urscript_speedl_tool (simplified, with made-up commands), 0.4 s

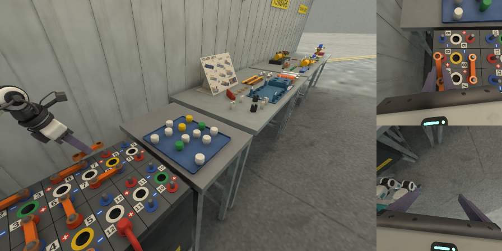R 492 256 210, 0 100 0, 99 0 13, 128. L -379 382 427, 22 92 33, 83 0 -55, 17. Base. Camera 464, 0 54 84, 100 0 0

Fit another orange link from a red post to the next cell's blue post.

right: speedl(in_tool([0.000, 0.000, 0.000, 0.00, 0.00, 0.00]), a=5)
right: rq_move(0)
left: speedl(in_tool([0.161, 0.044, 0.073, -0.14, 0.01, 0.32]), a=5)
left: rq_move(255)
set_base([0.000, 0.000, 0.000])
